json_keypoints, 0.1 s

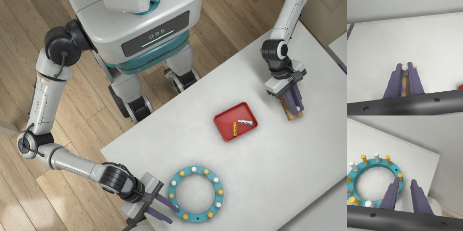R 596 -204 94, 63 32 -71, 45 -89 0, 29. L 499 334 54, 69 15 -71, 21 -98 1, 14. Base. Camera 529 -146 1221, -18 9 -98, 48 88 -1
{"right": {"points": [520.2, -241.4, 178.7, 584.9, -181.5, 93.7, 607.0, -225.6, 93.7]}, "left": {"points": [416.1, 316.6, 139.0, 503.0, 317.3, 54.5, 495.8, 350.8, 54.3]}, "base": [0.0, 0.0, 0.000]}

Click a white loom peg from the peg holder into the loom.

{"right": {"points": [520.2, -241.3, 164.7, 584.9, -181.5, 79.7, 607.0, -225.6, 79.7]}, "left": {"points": [416.3, 316.6, 168.1, 501.6, 324.2, 83.5, 497.3, 344.0, 83.4]}, "base": [0.1, 0.0, 0.000]}
